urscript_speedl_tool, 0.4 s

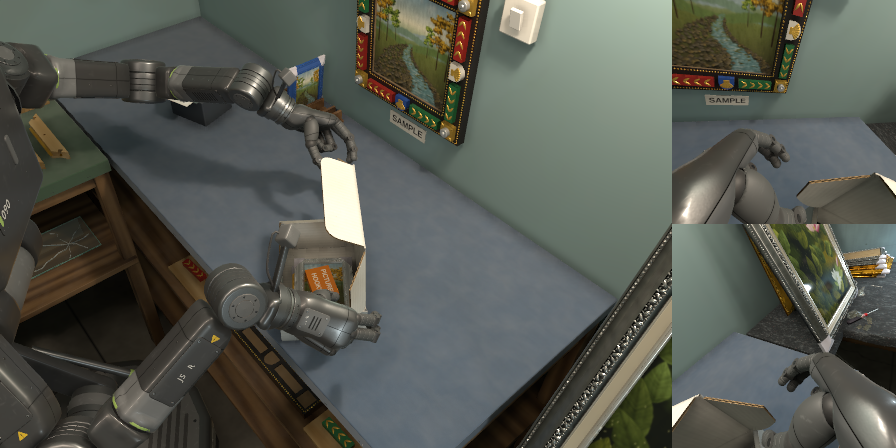R 24 757 580, 33 67 66, 83 12 -54, 56, tips 16 12 124, 24 83 125, 6 83 125, -10 40 66, -21 39 59. L 1 758 953, 40 67 -62, -76 -13 -63, 56, tips 16 -12 124, 24 -82 125, 6 -83 125, -9 -40 67, -21 -39 60. Base. Camera 928, 0 70 71, 100 0 0

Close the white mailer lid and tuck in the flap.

speedl(in_tool([0.014, 0.049, -0.008, -0.22, -0.67, -0.69]), a=5) # right
rq_move(105) # right
set_thumb([0.000, 0.000, 0.000]) # right
set_index([0.000, 0.000, 0.000]) # right
set_middle([0.000, 0.000, 0.000]) # right
set_ring([0.000, 0.000, 0.000]) # right
set_little([0.000, 0.000, 0.000]) # right
speedl(in_tool([0.013, -0.049, -0.009, 0.22, -0.66, 0.68]), a=5) # left
rq_move(104) # left
set_thumb([0.000, 0.000, 0.000]) # left
set_index([0.000, 0.000, 0.000]) # left
set_middle([0.000, 0.000, 0.000]) # left
set_ring([0.000, 0.000, 0.000]) # left
set_little([0.000, 0.000, 0.000]) # left
set_base([0.000, 0.000, 0.000])
